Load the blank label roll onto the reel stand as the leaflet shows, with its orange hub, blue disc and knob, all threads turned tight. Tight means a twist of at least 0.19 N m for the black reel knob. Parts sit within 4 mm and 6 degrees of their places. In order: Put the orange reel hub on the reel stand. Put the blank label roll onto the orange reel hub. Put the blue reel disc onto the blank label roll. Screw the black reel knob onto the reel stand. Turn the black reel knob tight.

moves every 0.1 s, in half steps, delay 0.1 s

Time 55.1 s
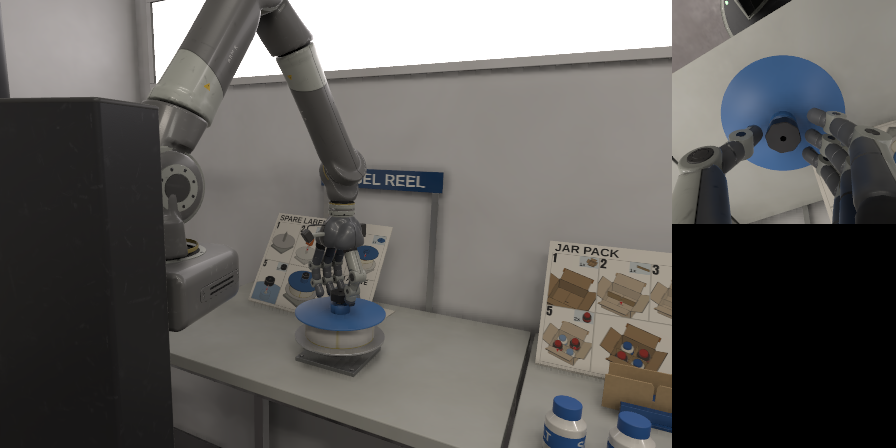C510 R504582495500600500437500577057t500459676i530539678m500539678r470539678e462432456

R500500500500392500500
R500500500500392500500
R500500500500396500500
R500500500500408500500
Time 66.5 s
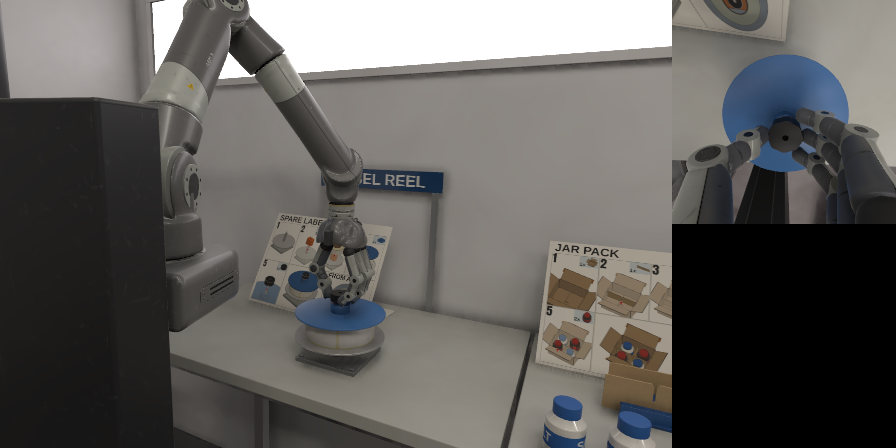C510 R504583495500600500582500443041t500469676i530524677m500533678r470523676e442439475

R500500497500612500500t500511497i500499500m500489497r500499500e453536546
R500500497500612500500t500512497m500488497
R500500497500614500500
R499500496500610500500r500499500
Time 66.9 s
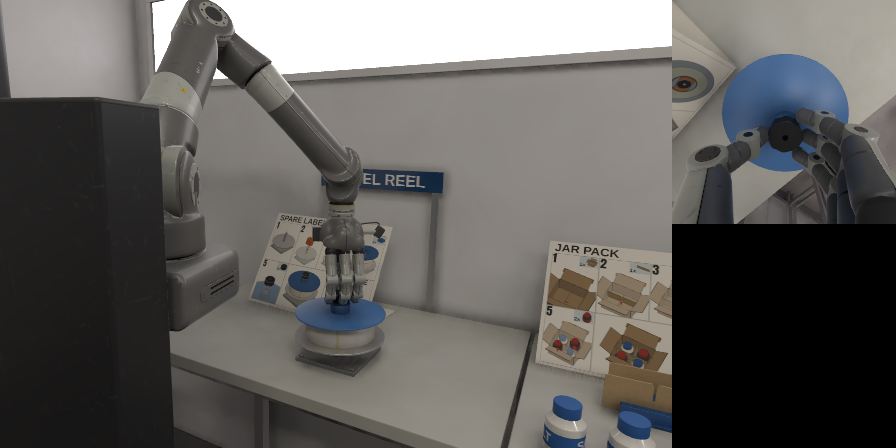C510 R504583495500600500509500400041t500469676i530523677m500533678r470523676e432447485

R499500496500598500500
R497500497501586501500
R497500497501574501500
R497500497499566501500
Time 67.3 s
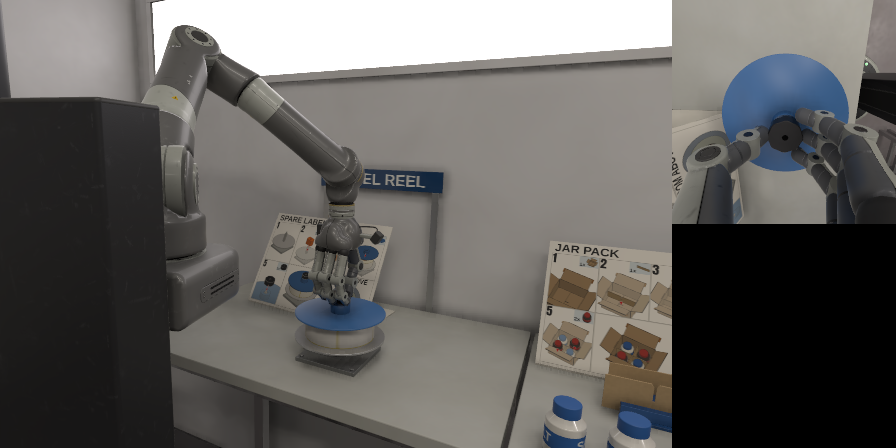C510 R505583495501600500437501422041t500469676i530523677m500533678r470522676e423457494

R497500497499560501500t500511497m500489498r500501500
R497500497500556500500
R499500493500548500500t500510497
R500500489500538500500
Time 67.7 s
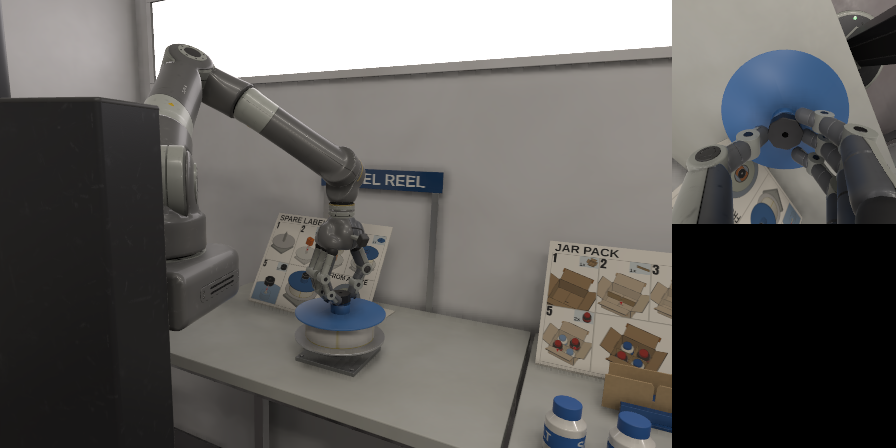C510 R504583496500600500409500459040t500468676i530523677m500532678r470523676e418464498

R500500489499522501500
R497500491499508501500
hold
hold
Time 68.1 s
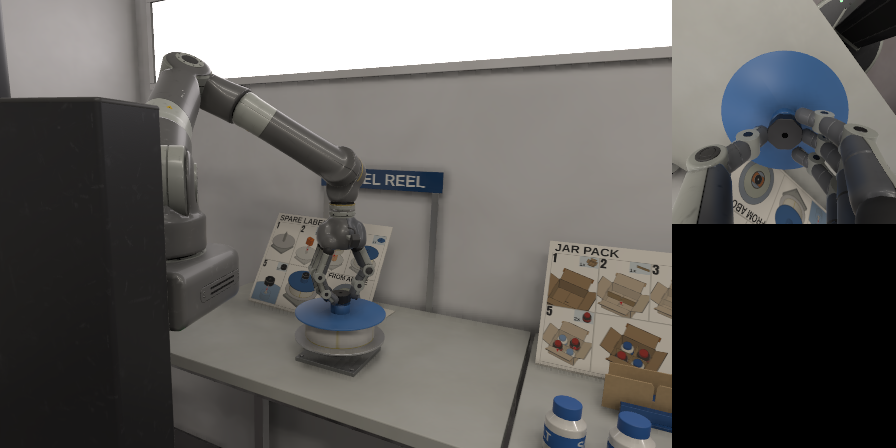C510 R505583496500600500403500476041t500468676i530523677m500532679r470523676e417467500

Rt500505499m500495499
Rt500501500m500500501
R499500493500498500500t500499500i500502500m500502500r500502500
R499498493t500498500i500503500m500503500r500503500
R497478494t500496499i500505500m500504499r500505500
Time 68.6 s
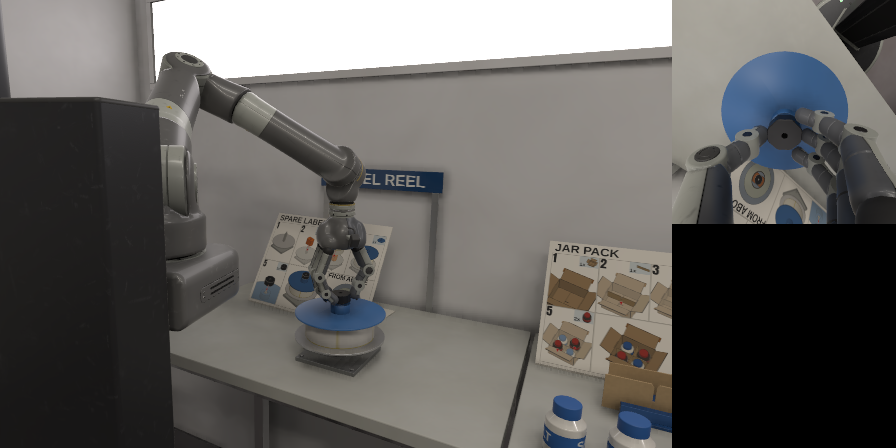C510 R505582495501600500403501475043t500467676i530523677m500533679r470523676e417467500

R497454497499496501500t500492500i500512501m500507500r500511501
R494430494499482501500t500490499i500514501m500506499r500513501
R490414487500464500500t500494500m500503500r500511501
R478416474500450500500r500507501
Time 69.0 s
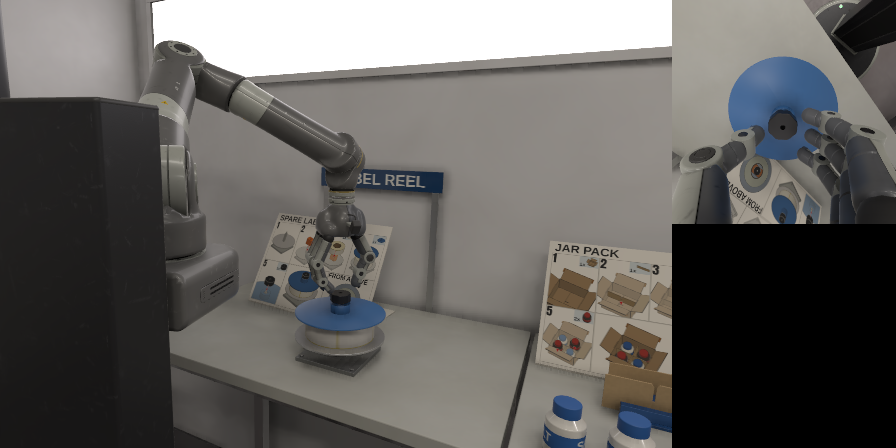C510 R504573494500600500405500469056t500460676i530534678m500540679r470533677e415460495

R466428463499442501500i500503500
R469448466499450501500
R479470476499464501500
R489488489497482500500
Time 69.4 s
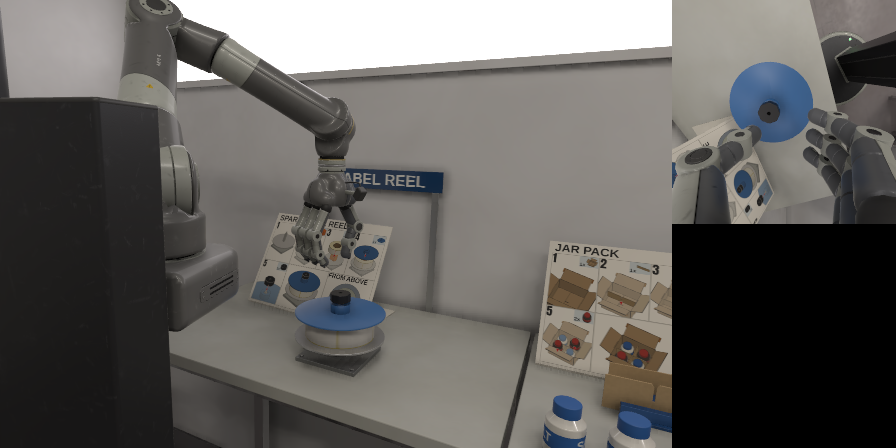C510 R498557488501600501423501436060t500457676i530540678m500540679r470540678e410444478

R497496497497494500500
hold
hold
hold
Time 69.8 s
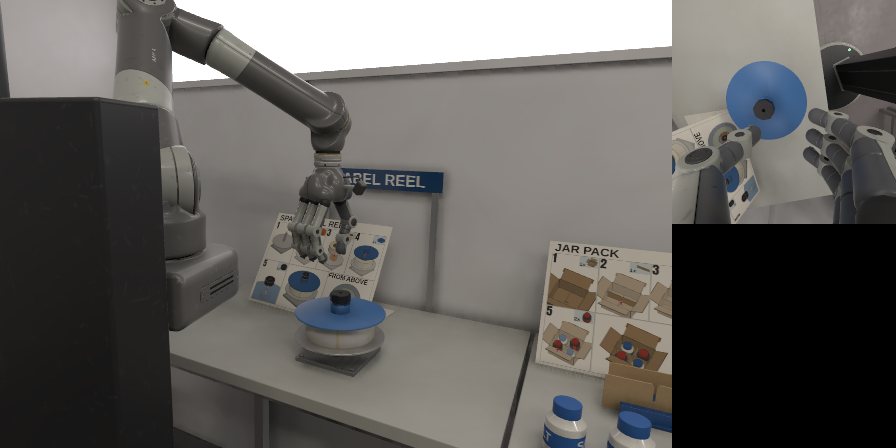C510 R497555486500600500429500430060t500457676i530540678m500540679r470540678e409442475

hold
hold
hold
hold
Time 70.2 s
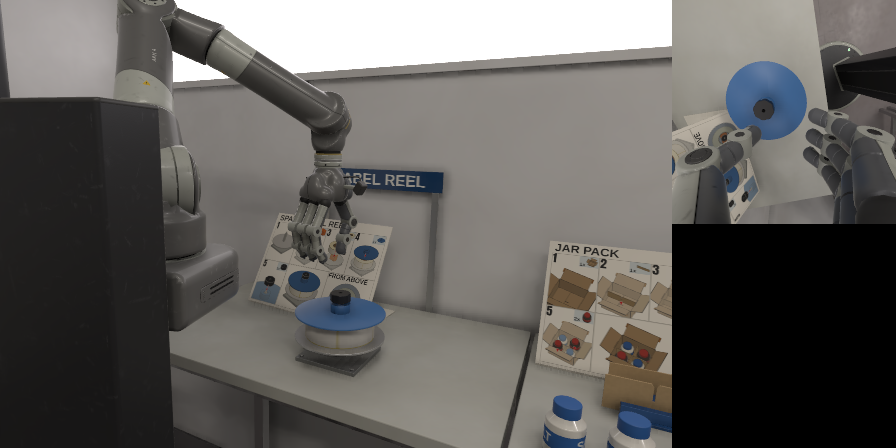C510 R497555486500600500429500430060t500457676i530540678m500540679r470540678e409442475

hold
hold
hold
hold
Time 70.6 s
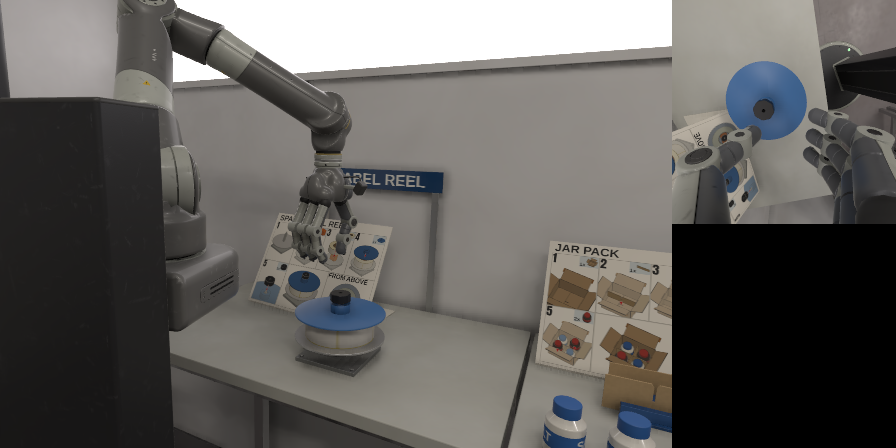C510 R497555486500600500429500430060t500457676i530540678m500540679r470540678e409442475

hold
hold
hold
hold
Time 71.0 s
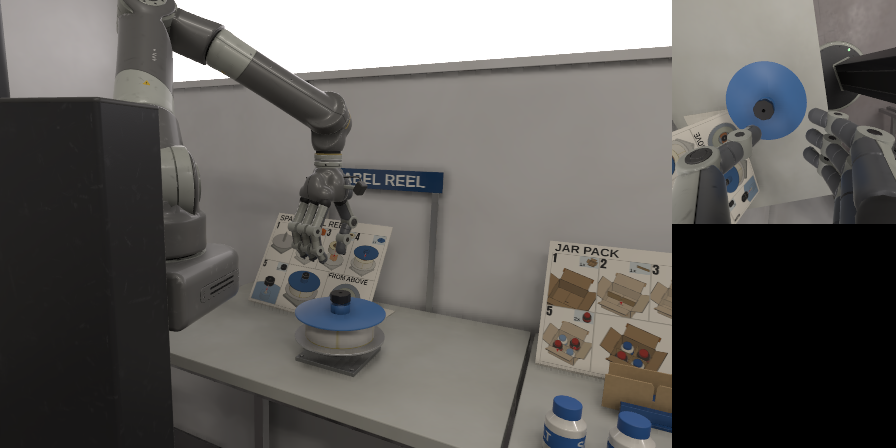C510 R497555486500600500429500430060t500457676i530540678m500540679r470540678e409442475

done
